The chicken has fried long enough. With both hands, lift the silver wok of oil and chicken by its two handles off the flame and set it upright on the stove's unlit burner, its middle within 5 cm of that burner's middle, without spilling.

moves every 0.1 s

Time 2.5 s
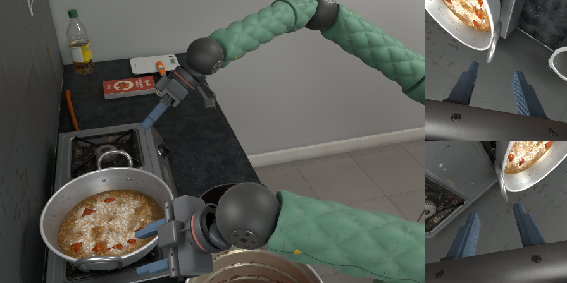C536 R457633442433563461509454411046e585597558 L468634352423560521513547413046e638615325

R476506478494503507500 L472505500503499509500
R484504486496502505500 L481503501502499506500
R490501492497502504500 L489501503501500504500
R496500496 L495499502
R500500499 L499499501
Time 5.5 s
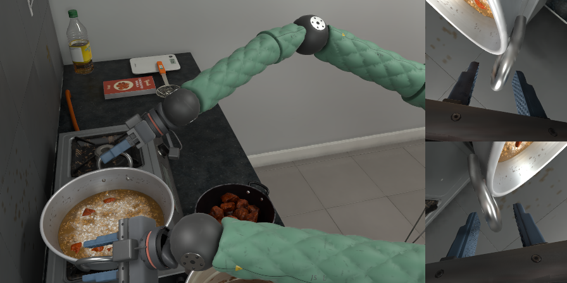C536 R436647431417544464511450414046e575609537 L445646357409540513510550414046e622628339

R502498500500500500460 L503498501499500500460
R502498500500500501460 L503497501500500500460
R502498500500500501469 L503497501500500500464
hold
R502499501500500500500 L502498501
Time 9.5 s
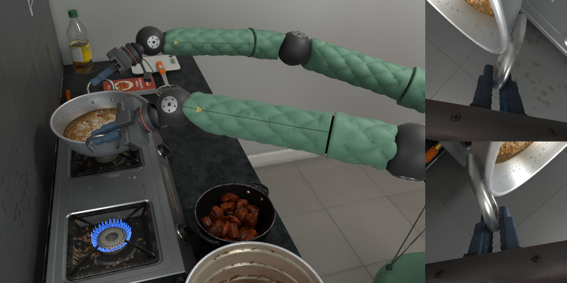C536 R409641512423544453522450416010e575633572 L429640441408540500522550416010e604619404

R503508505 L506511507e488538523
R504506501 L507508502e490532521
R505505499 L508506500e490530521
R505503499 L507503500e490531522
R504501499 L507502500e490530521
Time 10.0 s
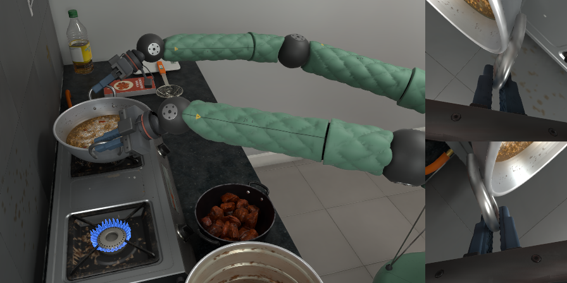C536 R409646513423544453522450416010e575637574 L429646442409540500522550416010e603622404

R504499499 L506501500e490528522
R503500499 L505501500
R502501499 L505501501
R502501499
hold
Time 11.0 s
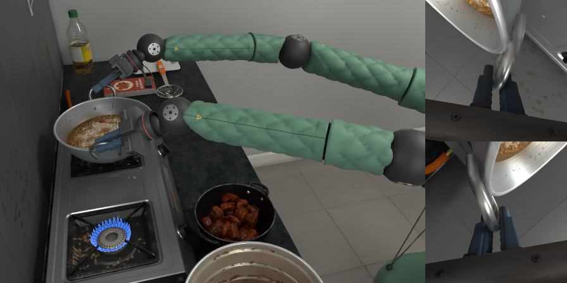C536 R409646513423544453522450416010e574637573 L429646442409541500522550416010e603623404

R503499499500500500539 L505499499500500500539
R503501499 L505501500
R503502499500499500500 L505502501500499500500
hold
R502498500
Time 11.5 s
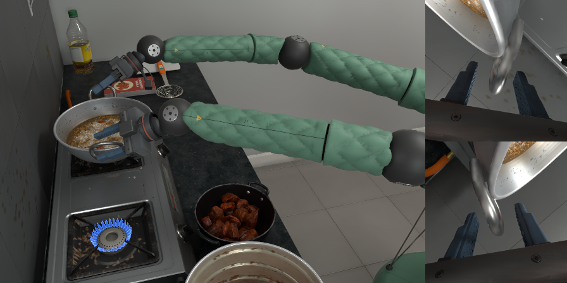C536 R409648513423544453523450417049e574638573 L429647442409541499523550416049e603624405

hold
R503497499500500501517 L505497499500500500517
hold
R503497499
L506498500
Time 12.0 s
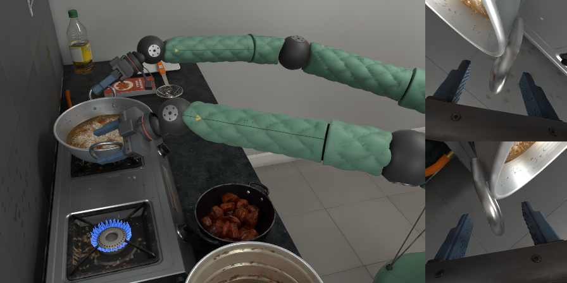C536 R409648513423543453523450417066e574639574 L429647442409541499523550416066e603624405

R504496499
R505496500 L507496500
R508494502 L510495500
R513491505 L517492499e499502493
R521487510 L525489500e503494483
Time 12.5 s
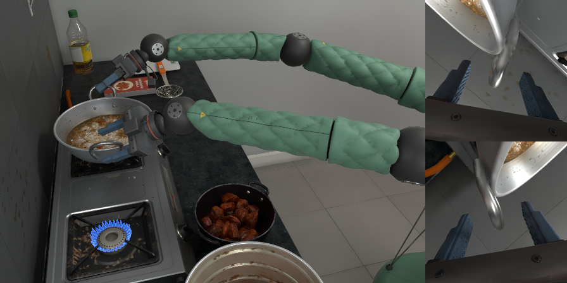C536 R413646515423543453523450417066e576637578 L433646442409541499523550416066e604619401

R529484513 L533484499
R534483514 L539485500
R537484513 L542487498
R538487511 L541490498e511489471
R534490508 L536492497e508495475
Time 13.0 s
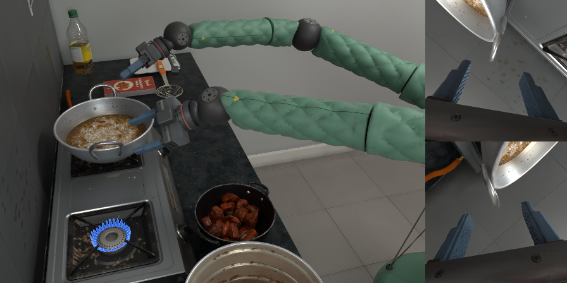C536 R430639522423543453523450417066e588632598 L452639442408540499523550416066e615601383

R528493505 L529495497e506496485
R522495504 L523496498e504498492
R515497503 L516497499e500502497
R509497501 L509499499e496506502
L504498498
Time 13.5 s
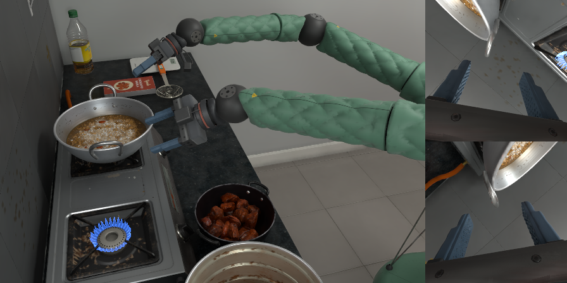C536 R439638524423543453523450417066e595631607 L462638441409541499523550416066e620595375

hold
L502498499
R503497499
hold
hold
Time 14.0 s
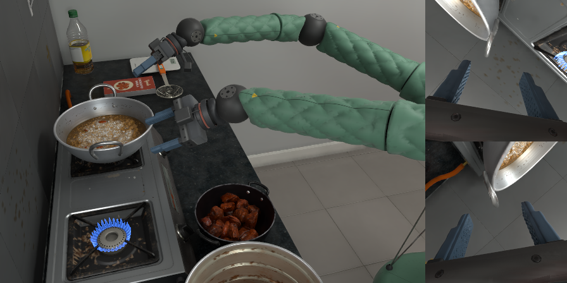C536 R439638524423543453523450417066e595631607 L462638441409541499523550416066e620595375

hold
R502498497 L502498497
hold
R502497498 L502498498
hold
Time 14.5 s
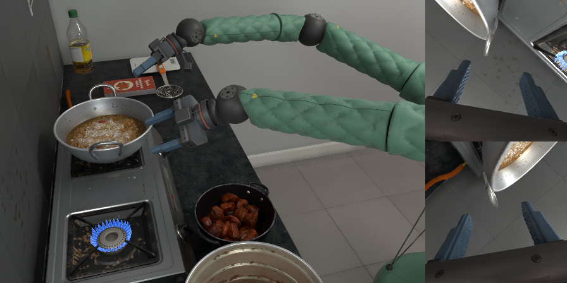C536 R439638524423543453523450417066e595631607 L462638440409541499523550416066e621595374

hold
hold
hold
hold
hold
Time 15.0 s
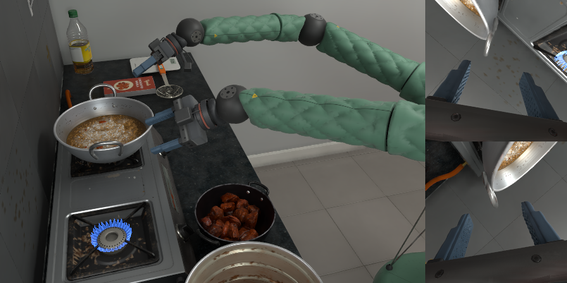C536 R439638524423543453523450417066e595631607 L462638440409541499523550416066e621595374

hold
hold
hold
hold
hold
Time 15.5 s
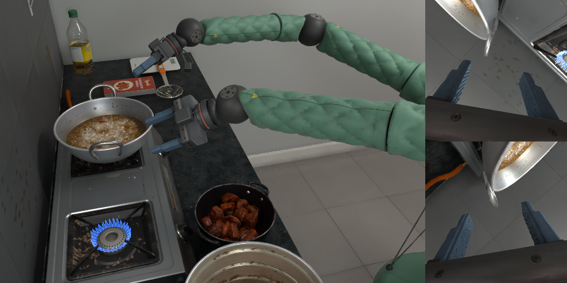C536 R439638524423543453523450417066e595631607 L462638440409541499523550416066e621595374

hold
hold
hold
hold
hold
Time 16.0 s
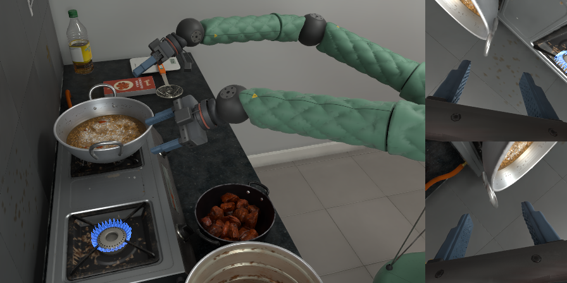C536 R439638524423543453523450417066e595631607 L462638440409541499523550416066e621595374

done
